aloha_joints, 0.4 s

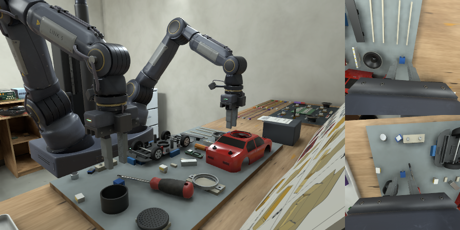R joints -2 25 2 95 -24 63 14, 474 -224 80, 0 0 -100, -3 100 0, 28. L joints 2 31 -4 86 -21 63 4, 510 284 61, 0 0 -100, 0 100 0, 28. Torso joints 405. Base. Camera 882 -495 298, -64 74 -23, 76 65 -1
[0.028, 0.533, -0.065, 1.509, -0.358, 1.099, 0.077, 0.26, -0.042, 0.441, 0.041, 1.665, -0.416, 1.098, 0.249, 0.26, 0.405, 0.000, 0.000, 0.000]

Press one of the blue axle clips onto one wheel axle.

[0.028, 0.532, -0.065, 1.510, -0.358, 1.100, 0.076, 0.26, -0.032, 0.480, 0.035, 1.669, -0.423, 1.053, 0.247, 0.26, 0.405, 0.000, 0.000, -0.001]
